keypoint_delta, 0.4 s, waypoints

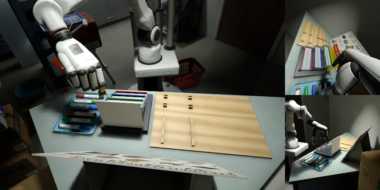R -222 441 513, -5 100 -8, 73 -2 -68, 65, tips 22 3 177, 21 117 178, 9 62 106, -14 57 94, -31 56 85. Base. Camera 593, -5 69 72, 100 7 0

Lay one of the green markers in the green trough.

R453518486546499511474501518t500517500i500480500m500500500r500500500l501500500 B500500500
